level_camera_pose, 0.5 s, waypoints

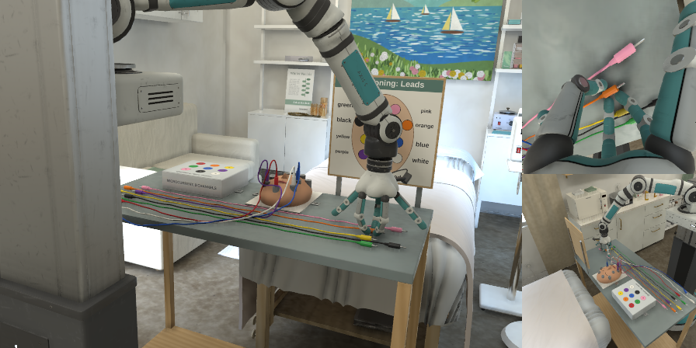R 291 415 1082, 0 100 0, -42 0 -91, 20, tips 0 -18 147, 112 -37 129, 11 15 147, -11 15 146, -109 -36 133. Base. Camera 430, 1 25 97, 100 -3 0
R573604521500600500458500409020t500500500i500500500m500500500r500500500l500500500 B500500500

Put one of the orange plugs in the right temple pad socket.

R572604520500600500458500409000t500504499m498497499r505494500l497499497
